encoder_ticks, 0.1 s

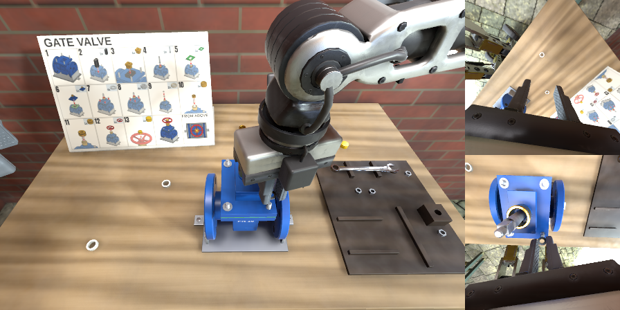R joints 108 28 -99 127 -77 80 81, 296 -60 188, 0 1 -100, 27 -96 -1, 14. L joints 145 73 -122 129 -65 97 -7, 301 284 274, 0 0 -100, 87 50 0, 43. Torso joints 353. Base. Head 0 49. Camera 118 0 476, 66 0 -75, 0 -100 0
3279,2371,921,3495,1169,2958,2968,14,3703,2879,656,3521,1305,3154,1973,43,353,0,0,2048,2048,2602

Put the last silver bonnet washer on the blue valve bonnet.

3273,2370,915,3497,1159,2953,2970,11,3702,2879,656,3521,1305,3154,1973,43,353,0,0,2048,2048,2602
